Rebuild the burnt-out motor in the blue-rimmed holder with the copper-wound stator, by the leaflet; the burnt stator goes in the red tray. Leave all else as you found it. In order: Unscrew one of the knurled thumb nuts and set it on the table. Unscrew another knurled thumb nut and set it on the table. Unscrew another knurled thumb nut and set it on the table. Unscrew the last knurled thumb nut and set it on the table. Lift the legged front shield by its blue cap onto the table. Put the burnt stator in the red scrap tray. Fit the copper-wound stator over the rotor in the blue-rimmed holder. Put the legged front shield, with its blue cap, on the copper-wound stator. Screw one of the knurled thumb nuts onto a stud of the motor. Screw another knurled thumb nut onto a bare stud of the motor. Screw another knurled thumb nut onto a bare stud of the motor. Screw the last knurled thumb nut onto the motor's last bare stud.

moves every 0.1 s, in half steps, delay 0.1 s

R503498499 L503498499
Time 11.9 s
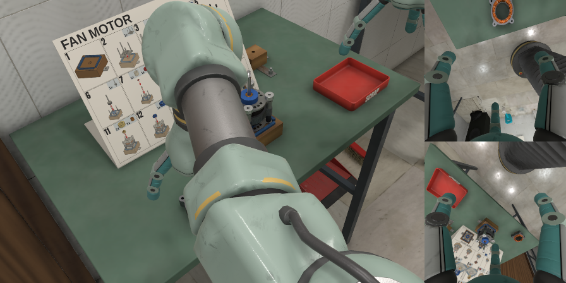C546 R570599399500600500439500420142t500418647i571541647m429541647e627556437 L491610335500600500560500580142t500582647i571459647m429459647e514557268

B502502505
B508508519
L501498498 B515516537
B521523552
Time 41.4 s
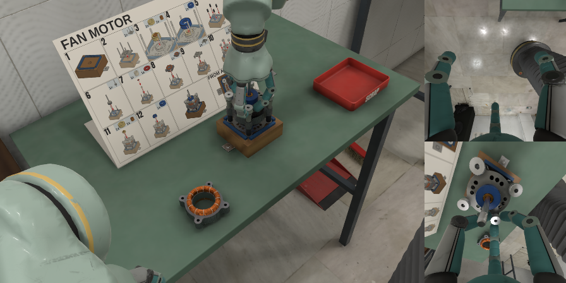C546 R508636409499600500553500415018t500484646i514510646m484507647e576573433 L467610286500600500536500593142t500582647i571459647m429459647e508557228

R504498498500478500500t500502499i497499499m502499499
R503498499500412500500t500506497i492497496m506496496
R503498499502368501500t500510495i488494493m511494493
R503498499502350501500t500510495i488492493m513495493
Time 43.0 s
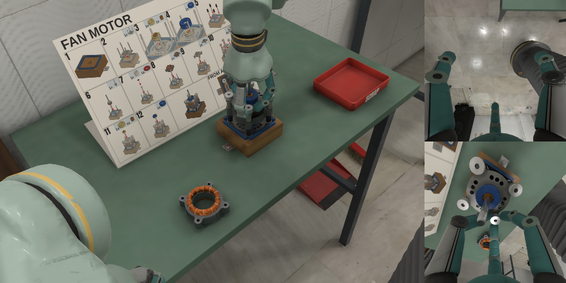C546 R508636409500600500554500416018t500484647i514510647m484507647e576573433 L467610286500600500536500593142t500582647i571459647m429459647e508557228

R503498499500478500500t500503498i496498498m503498498
R503498499500414500500t500507497i491496495m507495496
R503498499500370500500t500511495i487494492m512492492
R503496499500350500500i488493493
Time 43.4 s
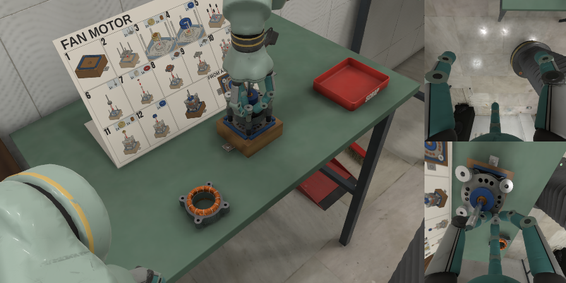C546 R508636409500600500555500416015t500485647i513509647m486506647e576572432 L467610286500600500536500593142t500582647i571459647m429459647e508557228

R503496499502342501500i489492493m513495493
R503496499502348501500t500507497i493493495m510497495
R503496499500388500500t500502499i498498499m504499499
R503496499500444500500t500499500i501500500m500501500
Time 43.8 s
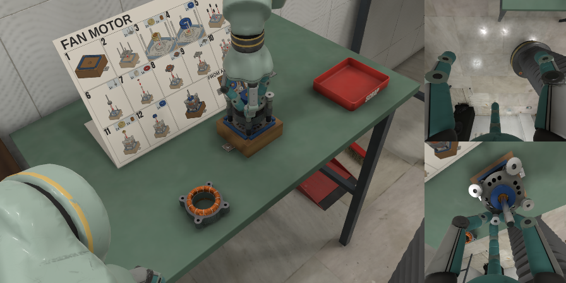C546 R508636409500600500599500484014t500485646i512509646m485505646e576569432 L467610286500600500536500593142t500582647i571459647m429459647e508557228

R503496499499522502500t500498500i502501500m498501500
R503498499499586502500t500498500
R503498499500630500500
R503498499498650499500
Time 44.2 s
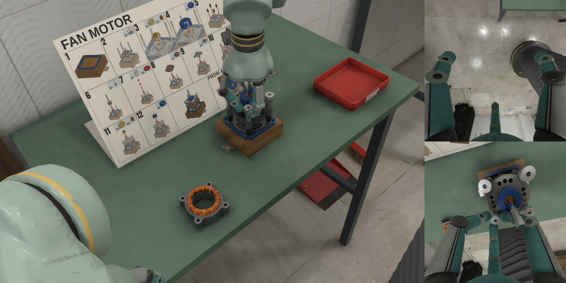C546 R508636409499600500598501482018t500483646i514511646m484506646e576570432 L467610285500600500536500593142t500582647i571459647m429459647e508557228

R503498499498658499500
R503498499500652500500t500504500i498496500m505501500
R503498499500612500500t500505500i497496500m506500500
R503496499500556500500t500501500i499498500
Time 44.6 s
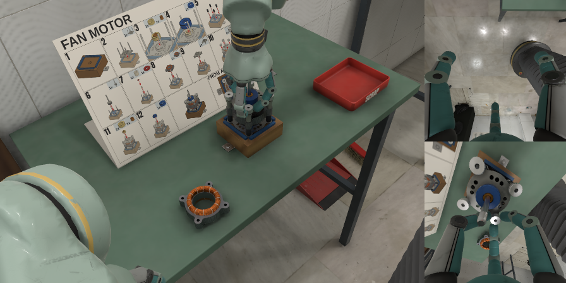C546 R508636409500600500545500411017t500484647i514509647m485507647e576573433 L467610286500600500536500593142t500582647i571459647m429459647e508557228

R503498499500478500500t500502498i496498498m503498498
R503498499500414500500t500506496i491497495m507495495
R503498499502370501500t500509496i488495494m510493494
R503496499502350501500t500507498i491496496m509496496
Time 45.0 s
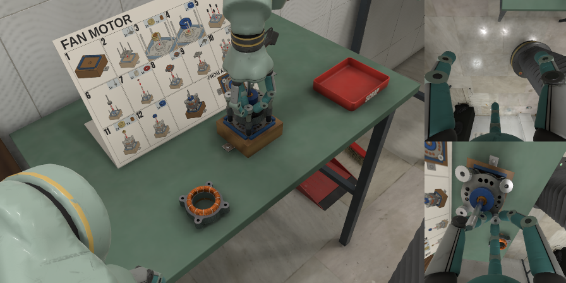C546 R508636409500600500547500412015t500485646i514508646m486507647e576573433 L467610286500600500536500593142t500582647i571459647m429459647e508557228

R503496499502350501500t500507497i492494495m510496495
R503496499500362500500t500508496i491493495m512496494
R503496499500402500500t500509495i490492494m513495493
R503496499500444500500t500509496
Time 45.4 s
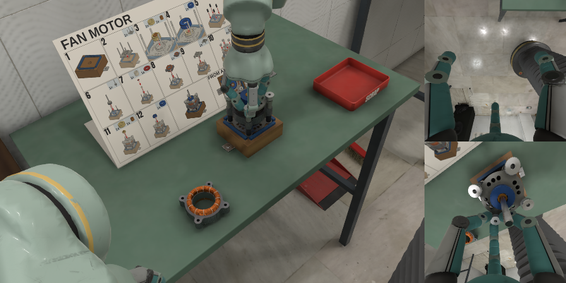C546 R508636409499600500596501472014t500485646i512509646m486505646e576570432 L467610286500600500536500593142t500582647i571459647m429459647e508557228

Rt500507497i492493496m511496495
Rt500506498i494494497m510497496
hold
Rt500506497
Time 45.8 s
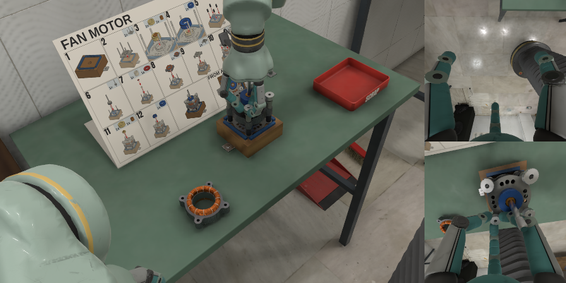C546 R508636409500600500600500496014t500485646i513509646m486506646e576569432 L467610286500600500536500593142t500582647i571459647m429459647e508557228

Ri493495496
Rt500504498i495496497m506498497
Rt500501500i499499500m502499500
R503496499500512500500t500499500i501500500m499500500
R503498499500550500500t500498500i502501500m498501500
R503498499500590500500t500498500
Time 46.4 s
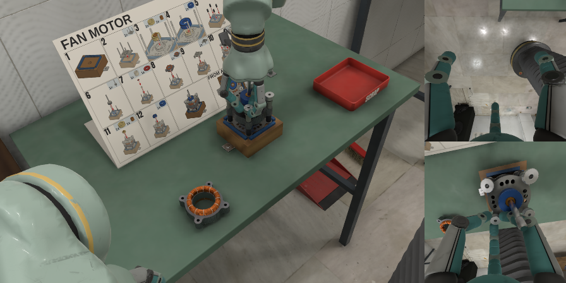C546 R508636409500600500600500495017t500484647i513509647m484506647e576569432 L467610286500600500536500593142t500582647i571459647m429459647e508557228

R503498499500626500500
R503498499500644500500
R503498499499654502500
R503498499499644502500t500506500i496497500m506499500
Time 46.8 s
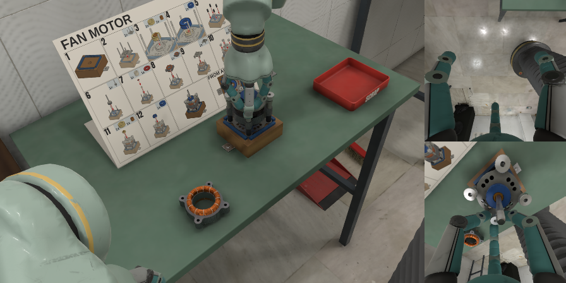C546 R508636409500600500574500433020t500482647i515510646m483507647e576572432 L467610286500600500536500593142t500582647i571459647m429459647e508557228

R503498499498602499500
R503496499500540500500t500506500i500499500m506499500
R503498499500464500500t500503498i495498497m505497497
R503498499500402500500t500506496i489495494m509494494
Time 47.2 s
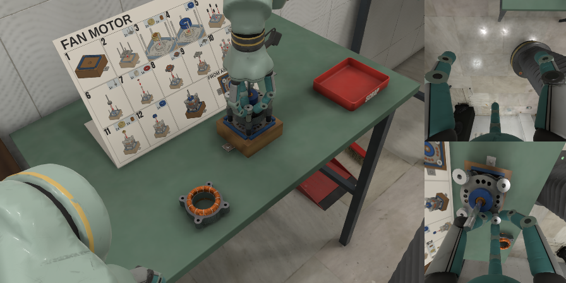C546 R508636410499600500532500405016t500485648i515508648m486508648e576573433 L467610286500600500536500593142t500582647i571459647m429459647e508557228

R503498499500364500500t500508495i487494493m510493493
R503496499502348501500t500507496i490495495m510495494
R501496498502342501500t500508496i490494495m512495494
R501496498502356501500t500505498i494496497m508497496
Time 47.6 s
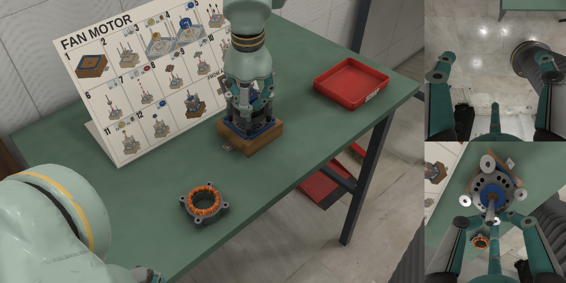C546 R508636410500600500580500441014t500486646i513509646m485506647e576571432 L467610286500600500536500593142t500582647i571459647m429459647e508557228

R503496499500398500500t500501499i499499499m502499499
R503496499500460500500t500499500i501500500m499501500
R503496499500536500500t500498500i502501500m498501500
R503496499500598500500t500498500i503500500
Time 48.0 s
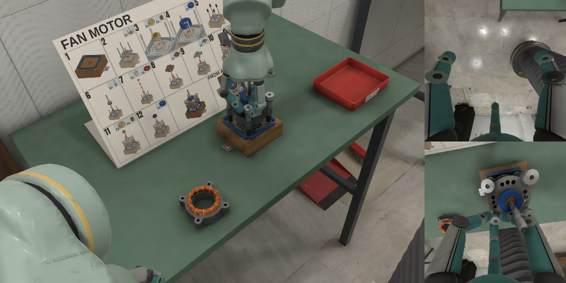C546 R508636410500600500600500499017t500484647i513510646m484506647e576569432 L467610286500600500536500593142t500582647i571459647m429459647e508557228

R503498499500636500500m499501500
R503498499500652500500
R503498499500658500500t500499500m500501500
R503498499499644502500t500505500i497497501m506499500
